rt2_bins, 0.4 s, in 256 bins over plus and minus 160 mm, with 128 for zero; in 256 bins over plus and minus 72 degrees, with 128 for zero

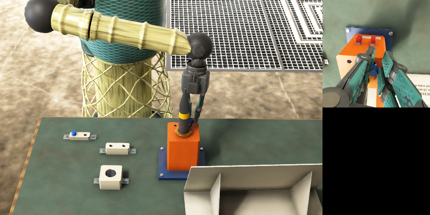R 765 126 175, 19 -8 -98, 42 91 1, 16. Base. Camera 1971 -218 1201, -77 15 -62, 19 98 0

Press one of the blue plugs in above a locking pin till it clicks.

0 129 127 119 128 128 127 255 128 128 128
